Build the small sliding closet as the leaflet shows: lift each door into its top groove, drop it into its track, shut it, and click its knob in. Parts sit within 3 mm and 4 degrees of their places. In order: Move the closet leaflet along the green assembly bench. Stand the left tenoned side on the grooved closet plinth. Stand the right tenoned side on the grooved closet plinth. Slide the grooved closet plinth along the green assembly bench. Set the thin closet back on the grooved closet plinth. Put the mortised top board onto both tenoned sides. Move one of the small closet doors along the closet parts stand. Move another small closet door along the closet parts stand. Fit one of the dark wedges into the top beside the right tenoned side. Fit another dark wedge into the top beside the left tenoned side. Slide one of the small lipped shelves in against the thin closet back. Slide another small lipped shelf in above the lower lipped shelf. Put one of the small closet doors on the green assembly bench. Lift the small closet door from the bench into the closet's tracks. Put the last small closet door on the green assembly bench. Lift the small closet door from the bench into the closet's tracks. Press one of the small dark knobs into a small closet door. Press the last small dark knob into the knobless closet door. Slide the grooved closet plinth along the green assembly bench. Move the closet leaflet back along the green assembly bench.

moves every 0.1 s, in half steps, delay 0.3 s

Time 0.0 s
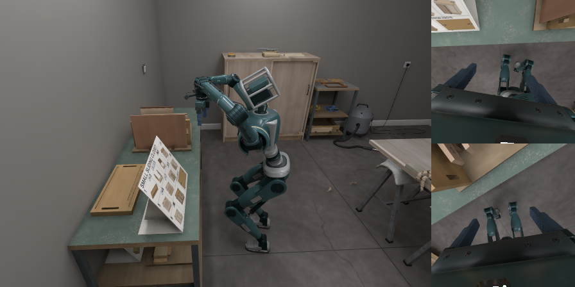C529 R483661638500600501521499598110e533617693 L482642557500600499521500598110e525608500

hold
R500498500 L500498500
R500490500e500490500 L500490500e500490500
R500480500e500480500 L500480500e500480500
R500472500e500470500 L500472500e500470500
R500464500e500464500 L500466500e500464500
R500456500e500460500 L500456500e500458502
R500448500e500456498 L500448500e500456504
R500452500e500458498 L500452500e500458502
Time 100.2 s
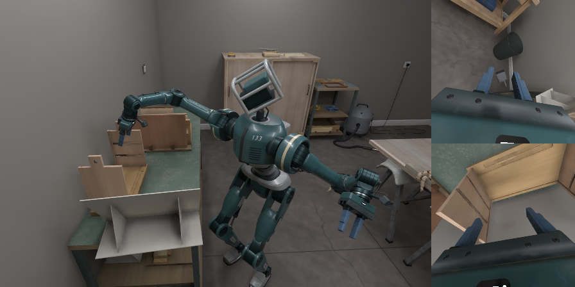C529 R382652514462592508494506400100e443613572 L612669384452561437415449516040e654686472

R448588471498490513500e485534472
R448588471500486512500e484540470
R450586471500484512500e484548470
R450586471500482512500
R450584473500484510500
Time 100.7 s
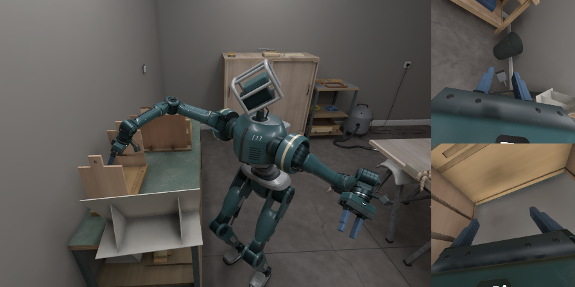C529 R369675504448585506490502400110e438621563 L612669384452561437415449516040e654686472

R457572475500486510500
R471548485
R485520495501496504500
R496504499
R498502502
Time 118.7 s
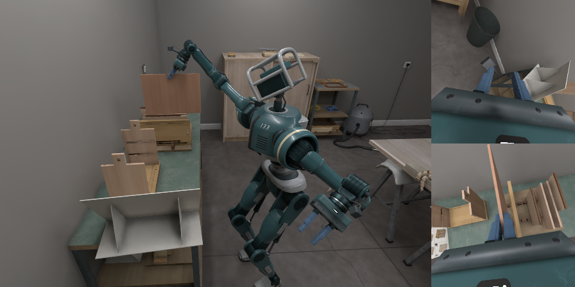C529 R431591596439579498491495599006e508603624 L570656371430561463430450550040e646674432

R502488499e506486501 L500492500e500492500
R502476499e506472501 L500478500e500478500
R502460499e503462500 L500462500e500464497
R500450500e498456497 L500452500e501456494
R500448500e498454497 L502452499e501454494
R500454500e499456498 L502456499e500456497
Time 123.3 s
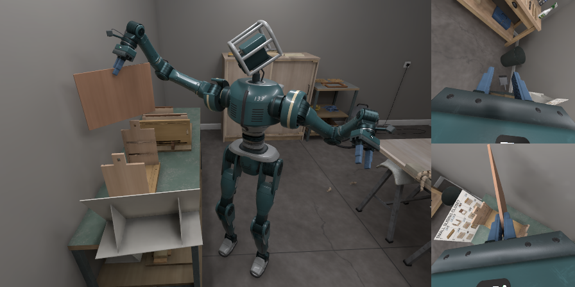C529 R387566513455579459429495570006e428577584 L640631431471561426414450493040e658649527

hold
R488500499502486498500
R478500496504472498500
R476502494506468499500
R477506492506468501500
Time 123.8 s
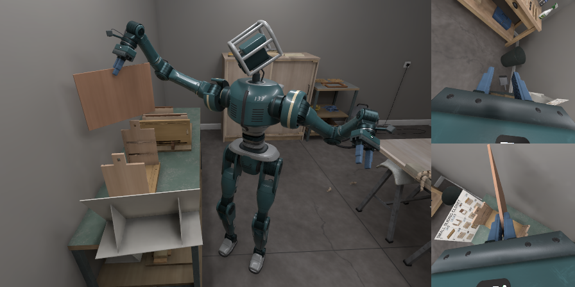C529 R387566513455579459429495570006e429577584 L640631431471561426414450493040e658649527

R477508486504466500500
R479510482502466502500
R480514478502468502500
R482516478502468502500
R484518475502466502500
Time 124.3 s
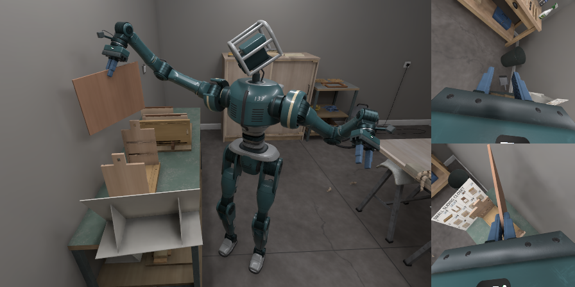C529 R380568510472583451409494541006e428576578 L640631431471561426414450493040e658649527

R486524473500468502500
R493536469498468500500
R501548466494468496500
R507554464493472493500e491522491
R509554469493476491500e493522493
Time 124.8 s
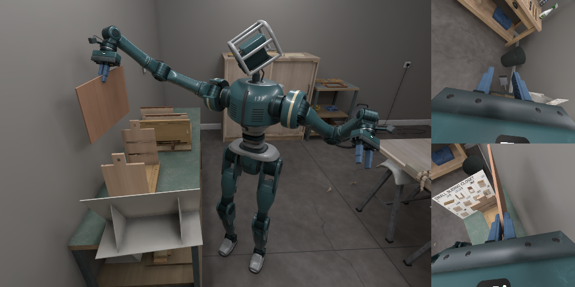C529 R376573504486583446401493514006e427576572 L640631431471561426414450492040e658649527

R508534479495484494500
R505514490498494498500
hold
R502498500
R500498500500500500500
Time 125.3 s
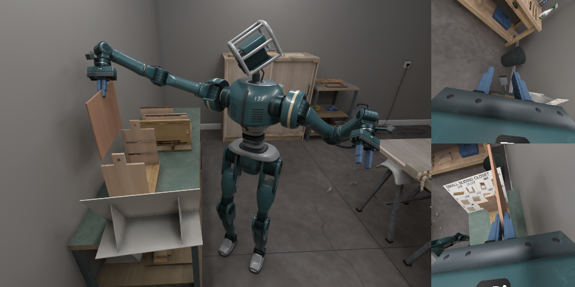C529 R377587495506579439401499489006e425581568 L640631431471561426414450492040e658649527

hold
hold
hold
hold
R502506502
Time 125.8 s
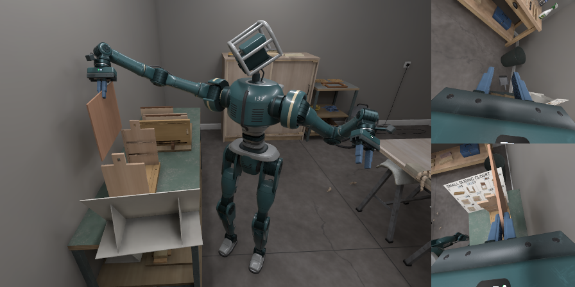C529 R378587494506579439401499488006e425582568 L640631431471561426414450492040e658649527

R504516504
R503518506
R502516504
R502510502502500500500
hold
R502498500500500500500
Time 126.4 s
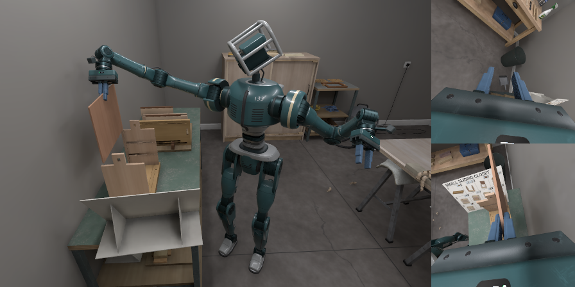C529 R378590495506579439401499488006e424584571 L640631431471561426414450493040e658649527

hold
hold
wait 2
R500502502500502500500
R500504502
R500506500
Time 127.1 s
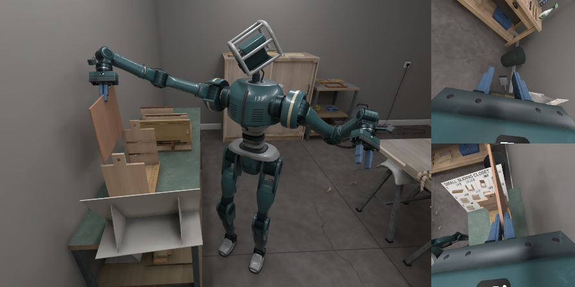C529 R378592495506580440401499488006e424585572 L640631431471561426414450493040e658649527

R500506500
R500506500
R500506500
R500504500
hold
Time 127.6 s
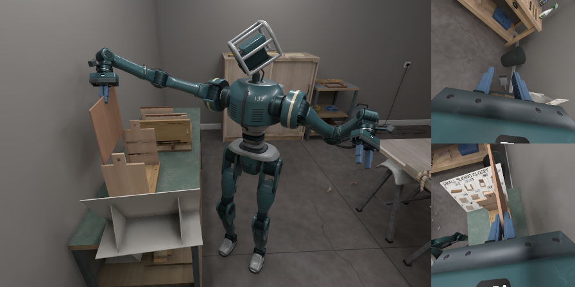C529 R378593495506580440401499489006e424586572 L640631431471561426414450492040e658649527

hold
R502526502500500500504
R500556502
R500568502
R500564500
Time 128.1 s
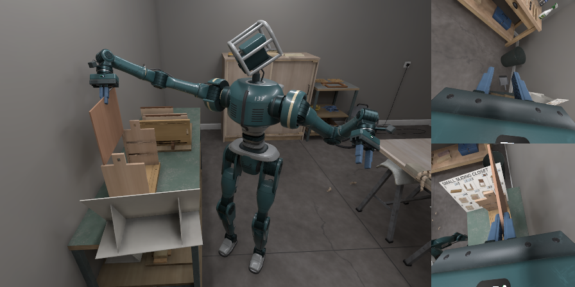C529 R378595495506580440401499489006e424586573 L640631431471561426414450492040e658649527

R500566500
R500566500500502500500e502518524
R500564500
R500564502
R500568502
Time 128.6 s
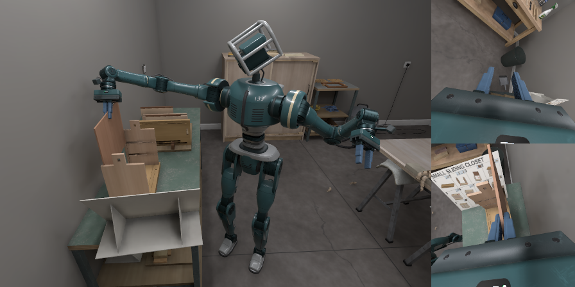C529 R378616495506579439401499489006e423595581 L640631431471561426414450492040e658649527

R500566500
R500566500
R500564500
R500564502
R500564502
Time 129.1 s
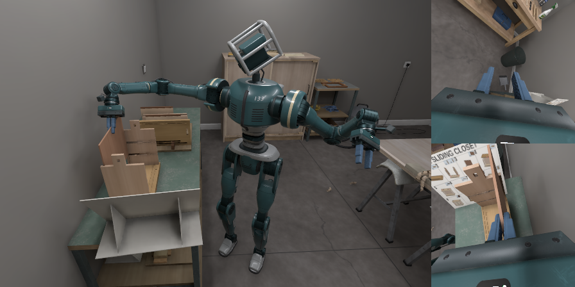C529 R379633495506579439401499489006e424600585 L640631431471561426414450493040e658649527

R500558500502502502500
R500548500
R500532502
R500518502502502500510
R500508500502502500509
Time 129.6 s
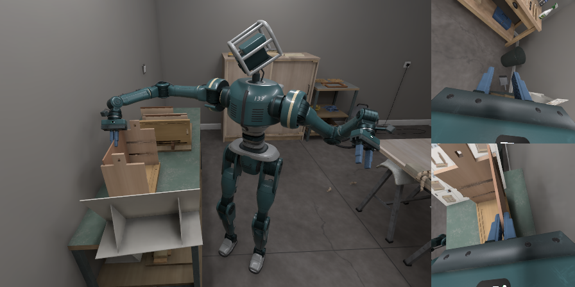C529 R379650495506579439401499489006e424604586 L640631431471561426414450492040e658649527

hold
R500502500
hold
hold
hold
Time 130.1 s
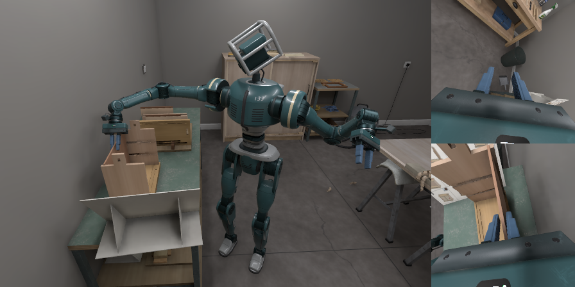C529 R379654495506580440401500489015e424605586 L640631431471561426414450492040e658649527

R499482514500500500511
R497462530500498500527
R498444548500496502500
R501434562502492504500
R510440573505482506500
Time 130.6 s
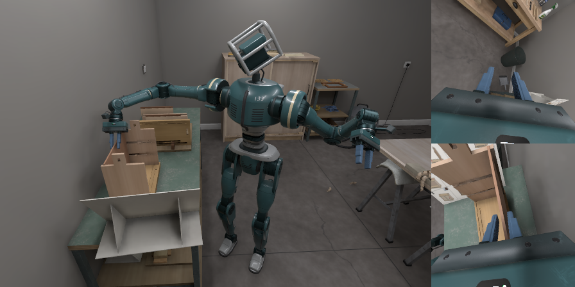C529 R378651497506580440401499489024e424605587 L640631431471561426414450492040e658649527

R518452576509474511500
R517458578511470513500
R519460578511468511500
R519462580511466511500
R517468578511466513500
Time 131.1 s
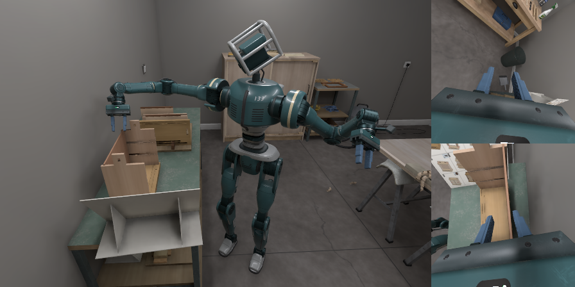C529 R380636516509583445404493474042e428603597 L640631431471561426414449493040e658649527

R518480574511468513500
R518488572509468513500
R516498570509468511500e514510525
R514508567511468511500e514516521 Le500502498
R515518563511468513500
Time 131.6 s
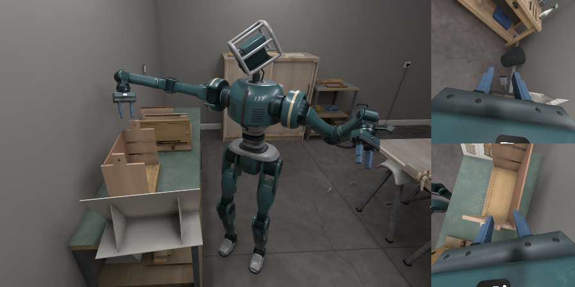C529 R385627537514589457417486445042e432604605 L640631431471561426414449493040e658649527

R515524561509468513500
R516530568511468513500
R518530568511470513500
R520530568511470511500
R522532570511468511500
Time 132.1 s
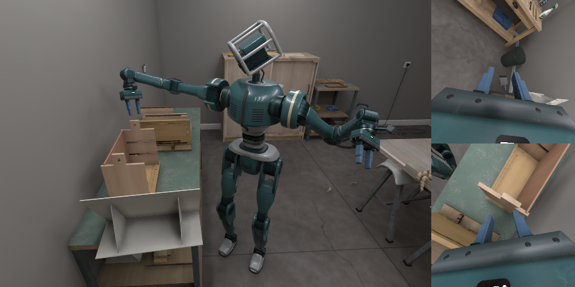C529 R389631556514594469440484422042e437607613 L640631431471561426414450493040e658649527

R526536576511468511500e550498548
R527536581511470511500e556480551
R531536583513470511500e566466554
R533536583513470513500e570468546
R535538587513468513500
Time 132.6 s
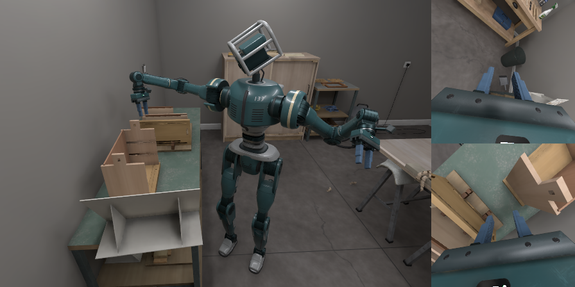C529 R396641576511598483468487406042e447610624 L640631431471561426414450492040e658649527

R536540589513470511500
R535540587513472511500
R530534575511474509500
R520522548508482505500
R510510521504492502500
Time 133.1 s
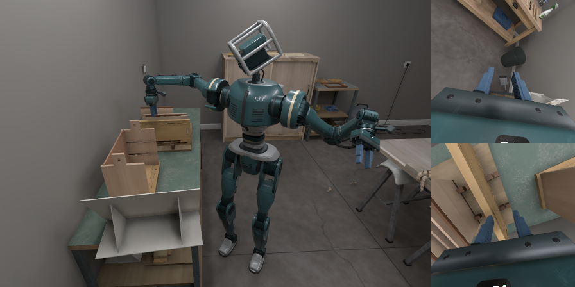C529 R405651600503600497497497400042e467604637 L640631431471561426414449492040e658649527

R501502506
R500500502
hold
hold
R532500503e529508511
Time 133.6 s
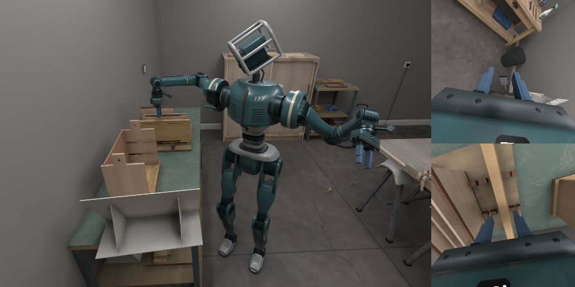C529 R409655609499600502509502400042e477604641 L640631431471561426414450493040e658649527

R564498503e559510515
R572496504500498500500e567504514
R564496503e557506509
R540498501e534544503
R518500502e510572497
Re495554494
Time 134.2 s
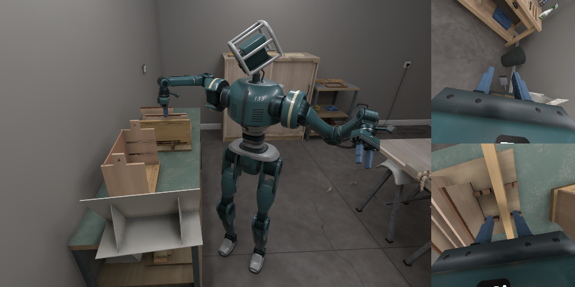C529 R421654610499600502509502400042e486605643 L640631431471561426414449492040e658649527

R502502500
hold
hold
hold
R500512502e489574483
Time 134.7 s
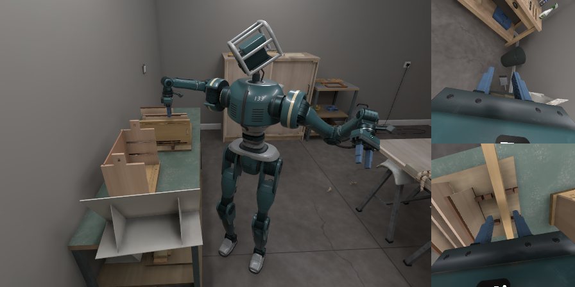C529 R425654610499600502509502400042e491616643 L640631431471561426414450493040e658649527

R502520500e479622466
R500514496e486578475
Re493524489
hold
hold
hold
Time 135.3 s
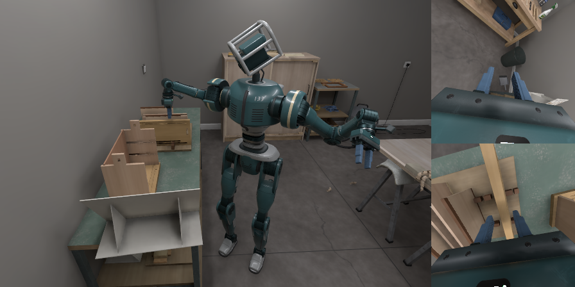C529 R425657610499600501509502400042e488633638 L640631431471561426414450493040e658649527

hold
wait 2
R500478500e495480508
R500454500e495456516
R500434500e490438517
R500422500e490428517
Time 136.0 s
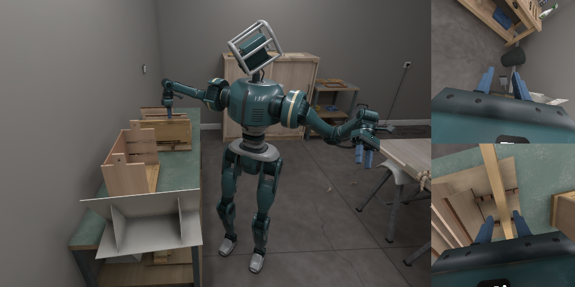C529 R425655610499600502509502400042e487631639 L640631431471561426414449493040e658649527

R502420500e491426513
R502428498e495432510
R500454498e499452506
R500480500e502470502
R500494502e508482503
